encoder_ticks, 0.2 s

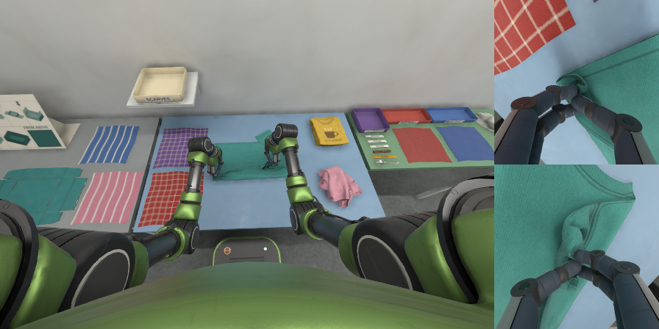R joints -4 14 87 18 -82 156, 541 -150 818, -31 -1 -95, -81 -53 26, 0, tips 0 -3 140, 12 5 144, -12 7 144. L joints -7 8 92 18 -81 157, 499 137 801, -31 1 -95, 80 -54 -27, 0, tips 0 3 140, 12 -8 144, -12 -1 142. Torso joints 634. Base. Camera 99 -3 1621, 48 -2 -88, -4 -100 0
1998,2207,3039,2253,1111,3826,0,0,-3,140,12,5,144,-12,7,144,1973,2138,3097,2250,1123,3836,0,0,3,140,12,-8,144,-12,-1,142,634,0,0,2048

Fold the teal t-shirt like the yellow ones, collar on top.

1999,2201,3035,2253,1131,3818,0,0,17,127,12,-13,134,-12,-12,134,1973,2128,3105,2250,1140,3831,0,0,-17,127,12,12,134,-12,13,134,634,0,0,2048
